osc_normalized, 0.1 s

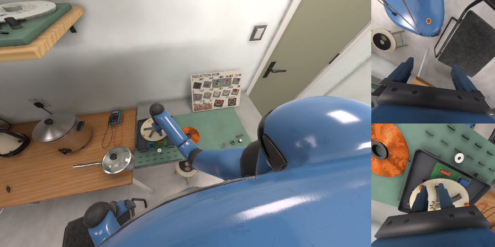R 542 -87 909, 1 1 -100, -33 95 1, 29. L 221 248 861, 0 0 -100, -20 98 0, 94. Base. Camera 95 -32 1620, 51 -26 -82, -45 -89 0

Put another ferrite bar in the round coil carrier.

[-0.115, -0.082, -0.013, 0.015, -0.010, 0.084, 0.39, 0.000, 0.000, 0.000, 0.000, 0.000, 0.000, -1.00, 0.000, 0.000, 0.000]
